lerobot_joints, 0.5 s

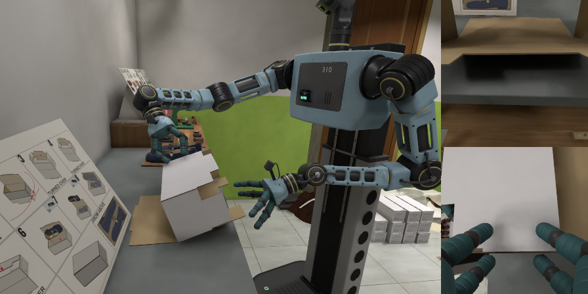R joints 65 18 -47 43 91 -100 45, 558 -108 133, -29 62 -73, 82 -24 -52, 40, tips 19 -28 131, 19 28 131, -19 28 131, -19 -28 131. L joints -31 8 -25 122 -26 -25 111, 419 69 27, 88 -26 -40, -29 -96 0, 112, tips 19 92 115, 19 -93 114, -19 -94 113, -19 95 113. Torso joints 682. Base. Camera 782 651 381, -43 -86 -26, -90 43 4
{"right_j1.pos": 64.8, "right_j2.pos": 17.8, "right_j3.pos": -46.7, "right_j4.pos": 43.3, "right_j5.pos": 91.1, "right_j6.pos": -99.7, "right_j7.pos": 44.9, "right_grip.pos": 36, "right_thumb_x.pos": 18.6, "right_thumb_y.pos": -28.1, "right_thumb_z.pos": 131.1, "right_index_x.pos": 18.6, "right_index_y.pos": 28.4, "right_index_z.pos": 131.0, "right_middle_x.pos": -18.6, "right_middle_y.pos": 27.6, "right_middle_z.pos": 131.0, "right_ring_x.pos": -18.6, "right_ring_y.pos": -28.2, "right_ring_z.pos": 131.1, "left_j1.pos": -31.0, "left_j2.pos": 8.0, "left_j3.pos": -25.2, "left_j4.pos": 121.6, "left_j5.pos": -25.5, "left_j6.pos": -25.4, "left_j7.pos": 110.9, "left_grip.pos": 100, "left_thumb_x.pos": 18.6, "left_thumb_y.pos": 92.1, "left_thumb_z.pos": 114.6, "left_index_x.pos": 18.6, "left_index_y.pos": -93.1, "left_index_z.pos": 113.9, "left_middle_x.pos": -18.6, "left_middle_y.pos": -94.0, "left_middle_z.pos": 113.0, "left_ring_x.pos": -18.6, "left_ring_y.pos": 94.6, "left_ring_z.pos": 112.8, "t1.pos": 682.3, "forward.pos": 0.0, "left.pos": 0.0, "turn_left.pos": 0.0}

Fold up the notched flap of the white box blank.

{"right_j1.pos": 64.8, "right_j2.pos": 17.5, "right_j3.pos": -46.9, "right_j4.pos": 42.8, "right_j5.pos": 91.0, "right_j6.pos": -99.8, "right_j7.pos": 44.8, "right_grip.pos": 41, "right_thumb_x.pos": 18.6, "right_thumb_y.pos": -28.3, "right_thumb_z.pos": 131.1, "right_index_x.pos": 18.6, "right_index_y.pos": 33.4, "right_index_z.pos": 132.0, "right_middle_x.pos": -18.6, "right_middle_y.pos": 28.6, "right_middle_z.pos": 131.0, "right_ring_x.pos": -18.6, "right_ring_y.pos": -28.5, "right_ring_z.pos": 131.2, "left_j1.pos": -19.5, "left_j2.pos": 15.6, "left_j3.pos": -33.6, "left_j4.pos": 117.2, "left_j5.pos": -35.3, "left_j6.pos": -34.0, "left_j7.pos": 131.1, "left_grip.pos": 100, "left_thumb_x.pos": 18.6, "left_thumb_y.pos": 94.3, "left_thumb_z.pos": 112.5, "left_index_x.pos": 18.6, "left_index_y.pos": -94.1, "left_index_z.pos": 112.5, "left_middle_x.pos": -18.6, "left_middle_y.pos": -94.7, "left_middle_z.pos": 112.1, "left_ring_x.pos": -18.6, "left_ring_y.pos": 94.9, "left_ring_z.pos": 112.5, "t1.pos": 682.2, "forward.pos": 0.2, "left.pos": 0.1, "turn_left.pos": 0.0}
